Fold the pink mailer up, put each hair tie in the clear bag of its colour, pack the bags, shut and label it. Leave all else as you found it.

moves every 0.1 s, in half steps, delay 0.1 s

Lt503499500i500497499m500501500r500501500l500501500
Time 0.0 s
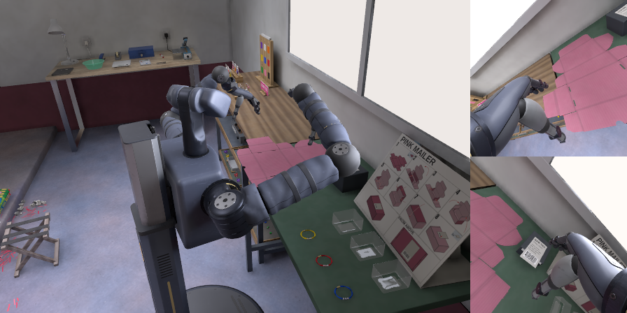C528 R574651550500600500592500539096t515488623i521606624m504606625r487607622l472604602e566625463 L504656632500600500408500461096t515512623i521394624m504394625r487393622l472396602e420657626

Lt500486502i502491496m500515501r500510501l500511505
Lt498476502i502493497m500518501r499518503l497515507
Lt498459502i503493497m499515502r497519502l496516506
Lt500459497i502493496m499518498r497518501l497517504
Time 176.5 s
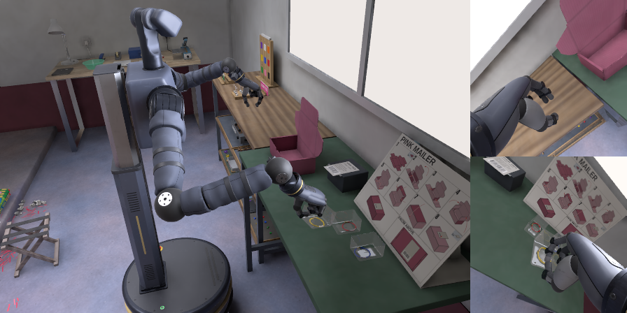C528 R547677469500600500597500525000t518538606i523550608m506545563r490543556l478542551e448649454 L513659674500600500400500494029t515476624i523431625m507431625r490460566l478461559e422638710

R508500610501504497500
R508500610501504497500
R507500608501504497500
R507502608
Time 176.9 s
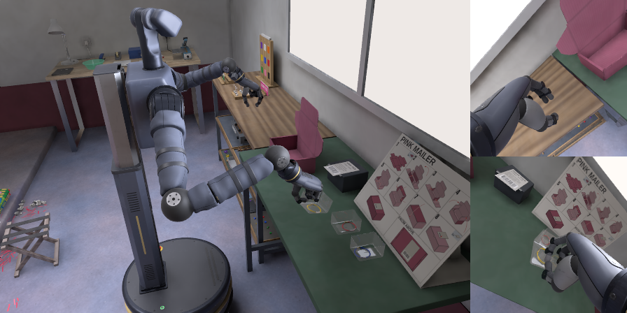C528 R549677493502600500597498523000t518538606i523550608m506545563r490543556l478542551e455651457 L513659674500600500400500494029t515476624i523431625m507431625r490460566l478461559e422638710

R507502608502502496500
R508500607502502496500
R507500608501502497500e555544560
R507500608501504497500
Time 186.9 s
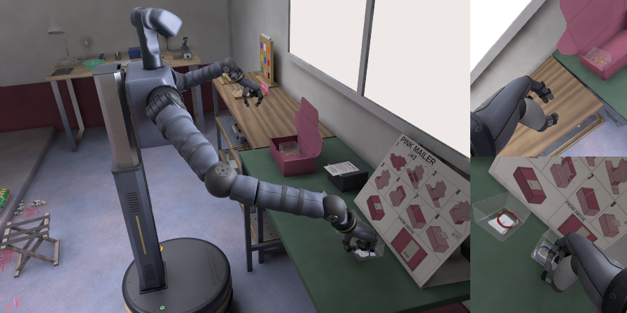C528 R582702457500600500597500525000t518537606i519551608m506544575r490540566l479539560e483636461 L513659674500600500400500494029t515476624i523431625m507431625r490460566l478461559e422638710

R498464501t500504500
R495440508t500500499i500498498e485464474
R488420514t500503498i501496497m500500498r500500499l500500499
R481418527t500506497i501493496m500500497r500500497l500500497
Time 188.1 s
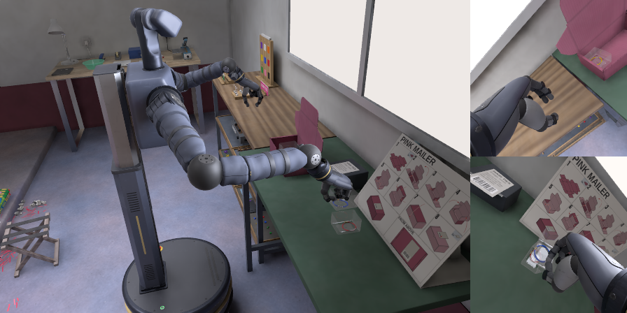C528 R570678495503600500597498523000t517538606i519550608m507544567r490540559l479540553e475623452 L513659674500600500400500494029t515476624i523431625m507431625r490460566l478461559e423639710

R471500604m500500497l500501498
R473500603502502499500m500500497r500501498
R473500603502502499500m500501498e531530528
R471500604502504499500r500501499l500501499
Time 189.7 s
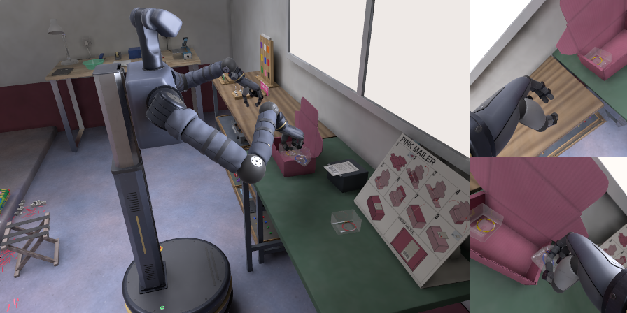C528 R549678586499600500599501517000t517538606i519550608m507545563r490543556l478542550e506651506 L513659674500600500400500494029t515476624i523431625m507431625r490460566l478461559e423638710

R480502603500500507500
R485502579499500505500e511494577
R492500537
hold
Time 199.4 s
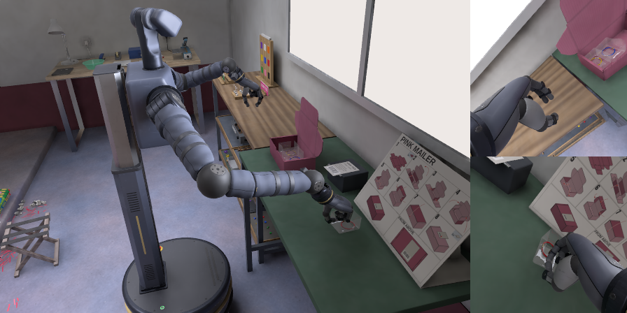C528 R574699491500600500597500525000t517538607i519551608m507544570r490540561l479540555e478632456 L513659674500600500400500494029t515476624i523431625m507431625r490460566l478461559e422638710

R488420514m500500497r500501497l500500498
R481416527m500500497l500500498
R477426544m500500497r500501497l500500498
R475450564500502500500m500500497l500501498
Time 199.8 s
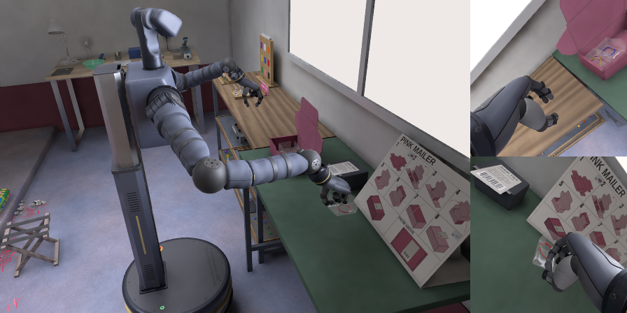C528 R571682497500600500597500525000t517538607i519551608m507544566r490541558l479541553e477626453 L513659674500600500400500494029t515476624i523431625m507431625r490460566l478461559e422638710

R473474584501504497500m500500497r500501498
R470492597501504497500m500501498l500501499
R470498602501504497500r500501499
R471498604501504497500m500501499r500502499e533530532
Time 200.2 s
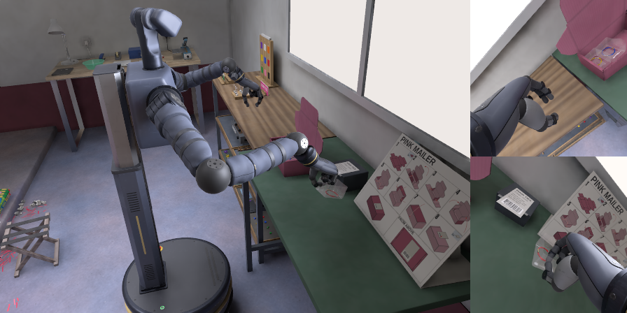C528 R565678517502600500597498522000t517538607i519551608m507545563r490542556l478542551e480630457 L513659674500600500400500494029t515476624i523431625m507431625r490460566l478461559e422638710

R469500605501504497500
R468500603502504496500
R468500603
R470500602502502499500
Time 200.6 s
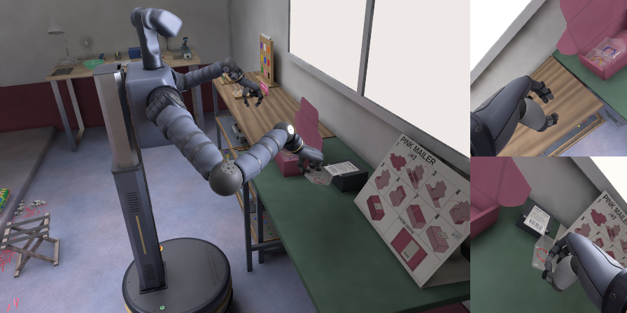C528 R559678540505600501598495519000t517538607i519551608m507545562r490543556l478542551e488638466 L513659674500600500400500494029t515476624i523431625m507431625r490460566l478461559e423638710

R473500603500504500500
R474500604
R477500605498502504500
R478500604498500508500e547522593
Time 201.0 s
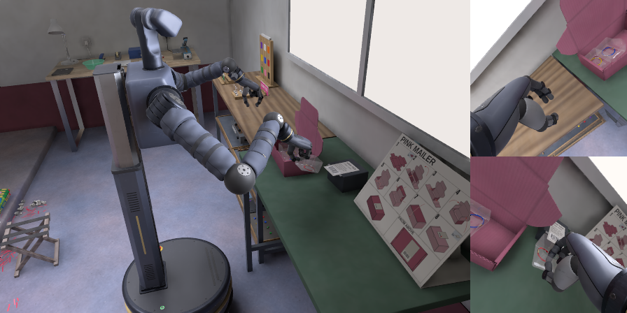C528 R553678563504600501598496517000t517538607i519551608m507545562r490543556l478542551e498648484 L513659674500600500400500494029t515476624i523431625m507431625r490460566l478461559e423638710

R481500605499500510500e543514598
R481502605499500510500e536512602
R479502606499500510500e529508604
R484502582497500507500
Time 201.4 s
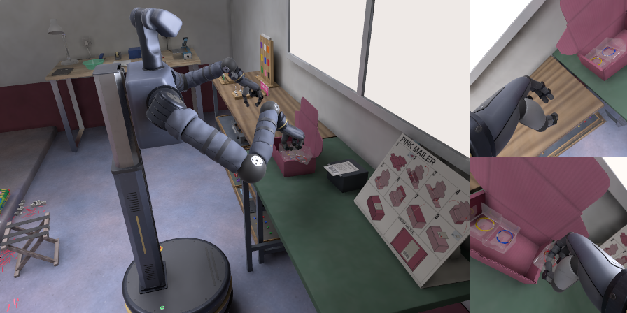C528 R549678586496600500598504517000t517538607i519551608m507545562r490543556l478542551e507650506 L513659674500600500400500494029t515476624i523431625m507431625r490460566l478461559e423638710

R493500539499500503500
hold
hold
hold
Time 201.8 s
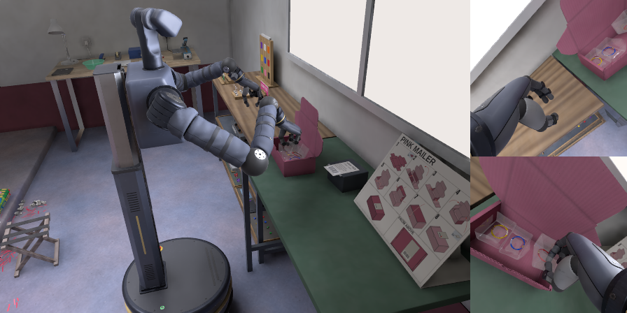C528 R548679591495600499598505517000t517538607i519551608m507545562r490543556l478542551e508650511 L513659674500600500400500494029t515476624i523431625m507431625r490460566l478461559e423638710

hold
hold
hold
R502500499
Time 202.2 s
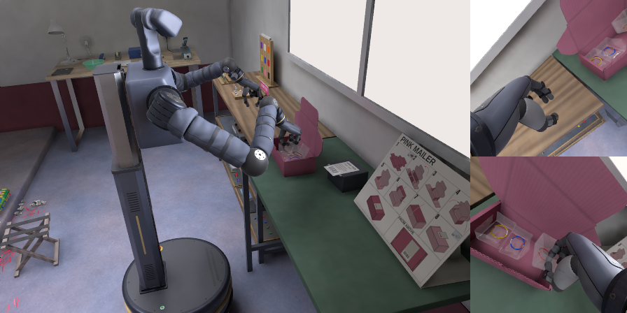C528 R548679591495600499598505517000t517538607i519551608m507545562r490543556l478542551e508650511 L513659674500600500400500494029t515476624i523431625m507431625r490460566l478461559e423638710

hold
hold
hold
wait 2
R501518506487500505500
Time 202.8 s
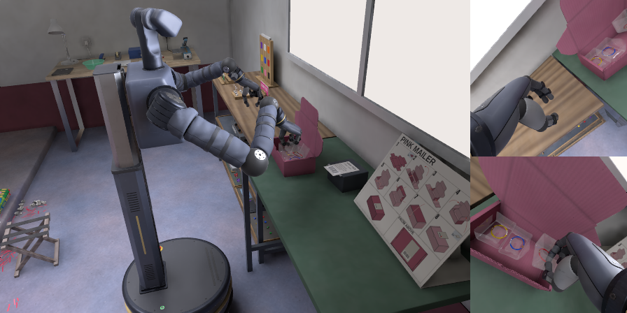C528 R549679591495600499598505517000t517538607i519551608m507545562r490543556l478542551e508650511 L513659674500600500400500494029t515476624i523431625m507431625r490460566l478461559e423638710

R502540511476502510500
R502548511478502511500
R502548508485502509500
R502548503489502509500
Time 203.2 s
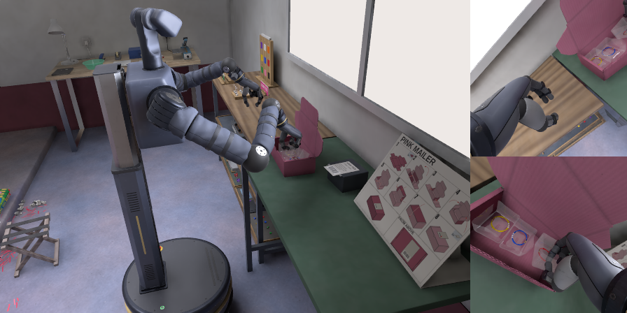C528 R549687592488598486598514515000t517538607i519551608m507545562r490543556l478542551e509651519 L513659674500600500400500494029t515476624i523431625m507431625r490460566l478461559e423638710

R503548501494502506500
R504544502498500504500
R505538504498500504500
R503530505499500503500
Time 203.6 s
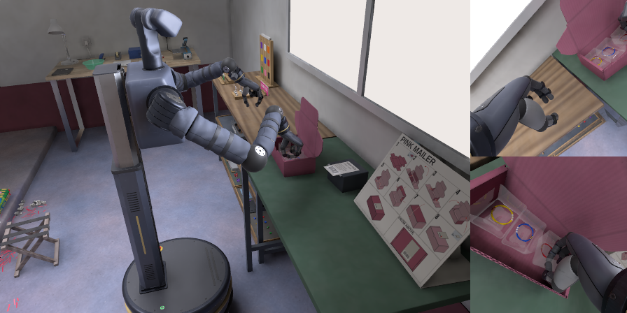C528 R550697593483597482597520513000t517538607i519551608m507545562r490543556l478542551e507653522 L513659674500600500400500494029t515476624i523431625m507431625r490460566l478461559e423638710

R501524506
R501514502
R500506500
hold
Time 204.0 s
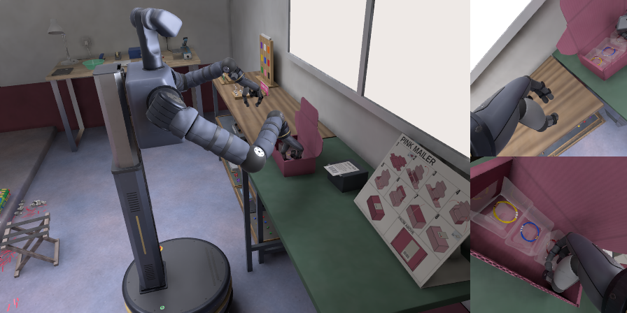C528 R550701594482597481597520513000t517538607i519551608m507545562r490543556l478542551e507654523 L513659674500600500400500494029t515476624i523431625m507431625r490460566l478461559e423638710

hold
hold
Rt501504497i501497497m500500502r500499502l501499501
Rt500497499i499506499m500499507r500499504l501497503
Rt500493500i498512499m500499508r500498508l501498507
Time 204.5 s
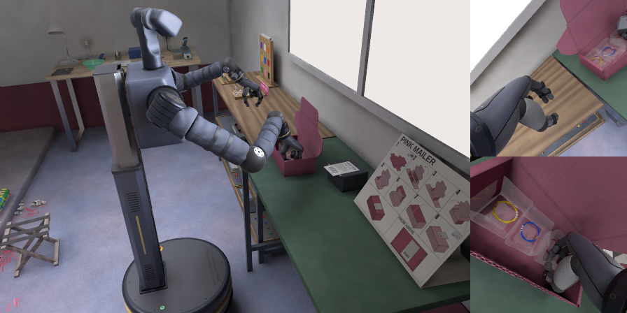C528 R550701594482597482597520513000t517538606i519552608m507545565r490542558l479541552e506654523 L513659674500600500400500494029t515476624i523431625m507431625r490460566l478461559e423638710

Rt500491501i498512500m499501507r500499505
Rt500494501m499500506l500500504
Rm500499504r500500502l500500502
hold
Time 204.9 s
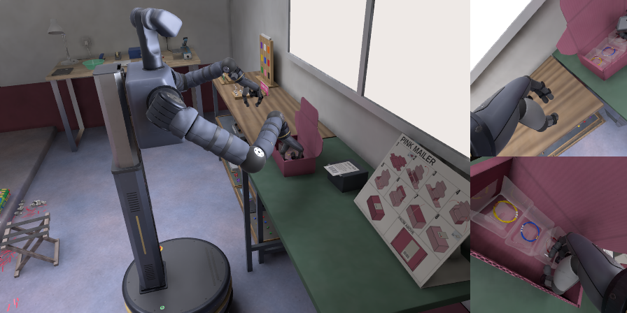C528 R550701594482597481597520513008t517530607i518564608m506544574r490541564l479539559e506654523 L513659674500600500400500494029t515476624i523431625m507431625r490460566l478461559e423638710

R500492500l500500501
R500464500r500500502e512482500
R500434500e518472499
R501420497r500499501e519470500
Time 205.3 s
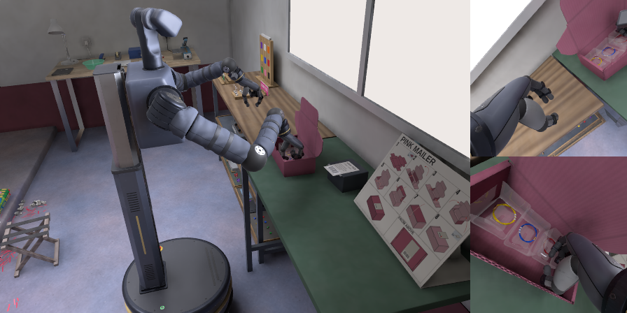C528 R550694594483597482597520513008t517530607i518564608m507543574r490541566l479539559e509651523 L513659674500600500400500494029t515476624i523431625m507431625r490460566l478461559e422638710

R500422493502500499500e517472497
R503432482507500496500e512480477
R505444466512500493500e504488453
R508456446517500490500
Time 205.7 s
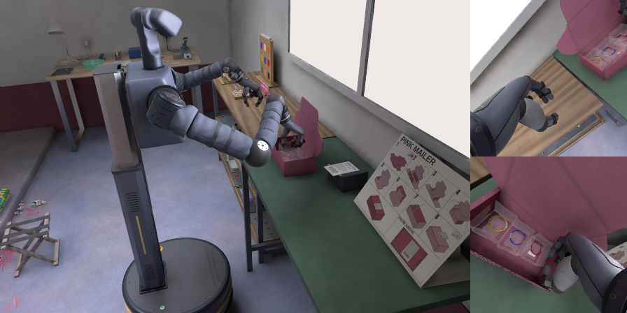C528 R551679590486598486598516514008t517530607i518564608m507543574r490540566l479539559e511647517 L513659674500600500400500494029t515476624i523431625m507431625r490460566l478461559e422638710

R512460434521498488500
R517454431519498489500
R521444434511500491500
R525436436505500492500
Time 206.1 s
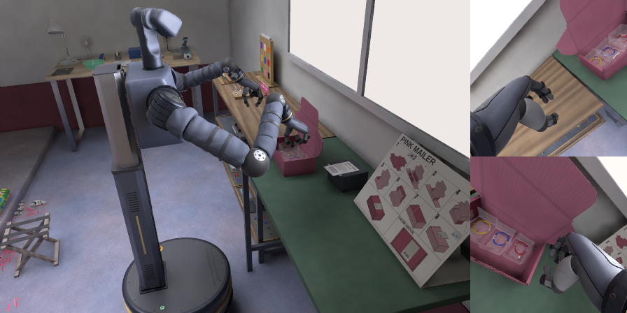C528 R554668576495600499599505516008t517530607i518564608m507543574r490540566l479539559e508645500 L513659674500600500400500494029t515476624i523431625m507431625r490460566l478461559e422638710

R526430438503500493500
R527430437501500495500
R525434441500500496500
R515458463
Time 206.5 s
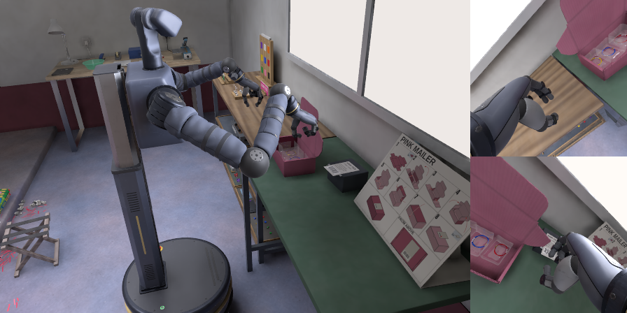C528 R560653562499600500599501516008t517530607i518564608m507543574r490540566l479539559e507638490 L513659674500600500400500494029t515476624i523431625m507431625r490460566l478461559e422638710

R504486488499500498500
R501500502
hold
hold
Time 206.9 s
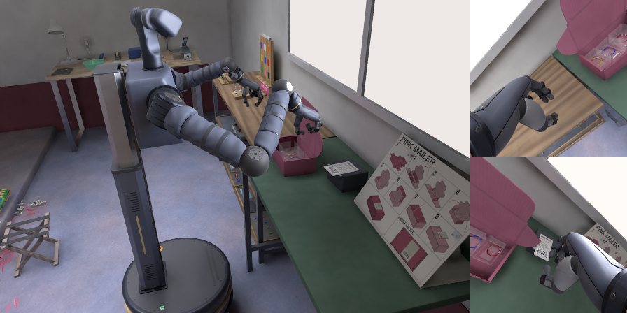C528 R561652561500600500599500516008t517530607i518564608m507543574r490540566l479539559e507637489 L513659674500600500400500494029t515476624i523431625m507431625r490460566l478461559e422638710

Rt501497504i500504506m499500504
Rt501486513i500516515m499504521
R500500500t502470517i502531517m498525542
Rt500467513i505534510m500550546
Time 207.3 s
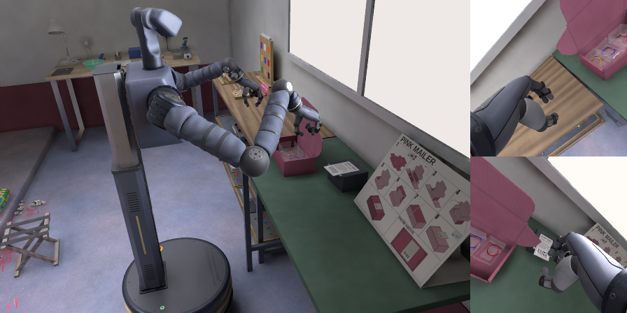C528 R561652561500600500599500516032t519517619i517581623m505547597r490540566l479539559e507637489 L513659674500600500400500494029t515476624i523431625m507431625r490460566l478461559e422638710

Rt497472504i506524502m500558529
Ri505511498m502537508
Rt497493498m501519499
hold
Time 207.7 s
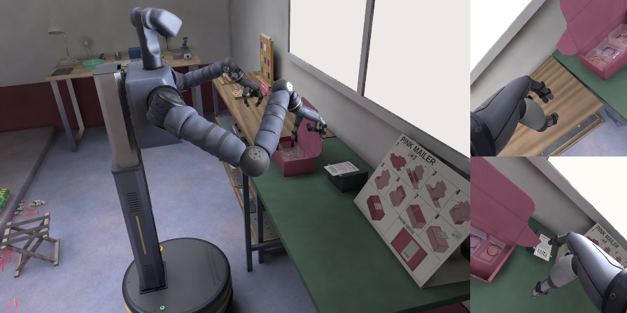C528 R561652561500600500599500516096t516489623i524605624m506602625r490540566l479539559e507637489 L513659674500600500400500494029t515476624i523431625m507431625r490460566l478461559e422638710

hold
R511498503514500503500t500504501i500493501m500494500e497498490 L539492484487498498500t500501500i500499500
R523496507527500507500t500511501i500484501m500487500 L580484466473494498500t500496500i500501500m500502500r500500499
R530498508533500508500t500512501m500487500 L596480459467492496500t500499500m500501500r501500500
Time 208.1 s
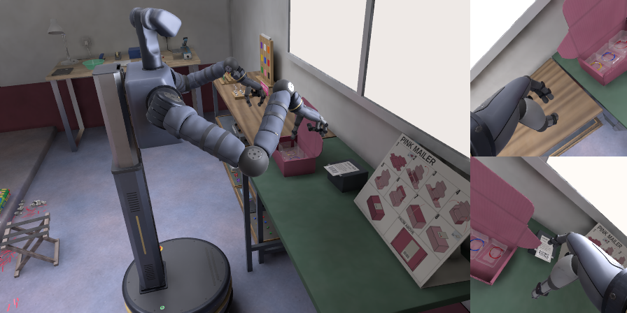C528 R563651562498600510599501516091t515492624i524598625m506599625r490540566l479539559e506638488 L521657670501599490400500492029t515475624i523431625m507432625r490460566l478461559e431642706

R529500506532500507500t500513500i500488500m500487500 L596480459467492496500t500495500i500502500m500503500r500500499
R525498506532500507500t500512500i500488500m500488500 L593482461467492496500t499501500i501500500m500499500r500500501
R524496509534500505500t500513500i500487500m500488500 L590482463469492495500
R525498511532500507500t500513500i500488500m500488500 L591482462469492495500i500499500
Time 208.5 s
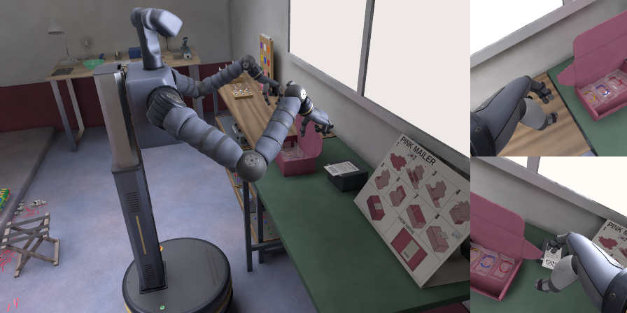C528 R569650565493594534599501517059t515508624i524581625m506583625r490540566l479539559e504641486 L542653660504594466401499486026t515474624i524432625m507432625r490460566l478461559e449647696

R527502514530500508500t500511500i500488500m500488500 L593486461469494495500
R534516529522500505500t500510500i500495500m500488500 L588504456477496497500
R535530542513500502500t500509500i500495500m500496500 L576522459487496498500
R521522532t500503500i500497500m500496500 L546520475
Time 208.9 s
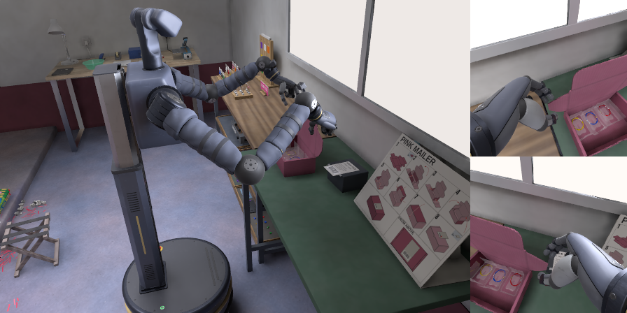C528 R576654571489587549598502517034t515521624i524571625m506570625r490540566l479539559e504645491 L561653650506587451401497484028t515474624i523432625m507431625r490460566l478461559e463647685

R505506513t500503500
Rm500498500
Rt500507499i499497499m500497499r500500499l500500499 L496500500
Rt500501500i500499500m501500500r499500500l501500500
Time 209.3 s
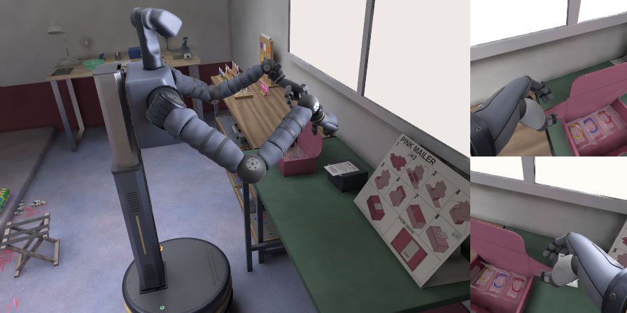C528 R576654573490587549598502517028t515525624i524568625m506568625r491540566l479539559e504646493 L562654649507587451401498483028t515475624i523432625m507431625r490460567l478461559e464648684

Rt500501500i500501500
Rm500501501r500500501l500500501 L500500500
Ri500501500
hold
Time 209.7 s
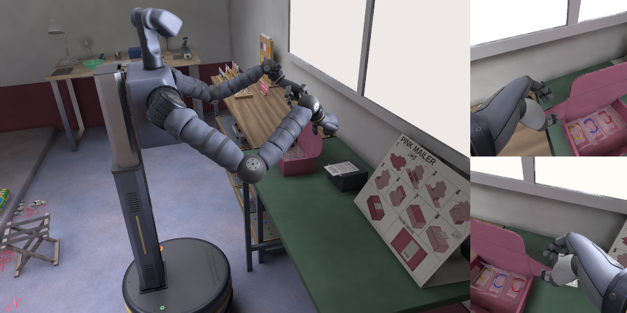C528 R576654573490587549598502517028t515526624i524569625m506568625r490540566l479539560e504646493 L563654649507587451402498483028t515475624i523432625m507431625r490460567l478461559e464648684

hold
hold
hold
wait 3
R496516509 L499516491
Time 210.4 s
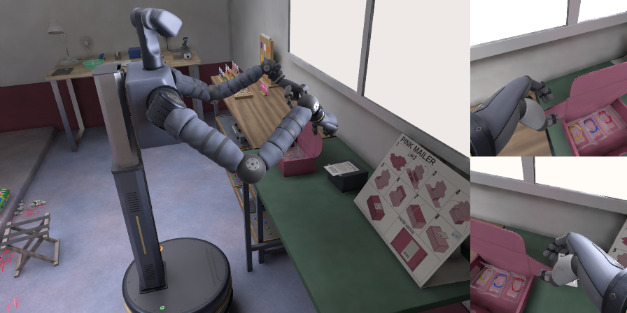C528 R576654572490587549598502517028t515526624i524569625m506568626r490540566l478539560e504646493 L563654649507587451402498483028t515475624i523432625m507431625r490460567l478461559e464648684

R492532519 L496534481
R491540524 L498542478
R493538520 L502536480499498498500
R497524511 L503522486
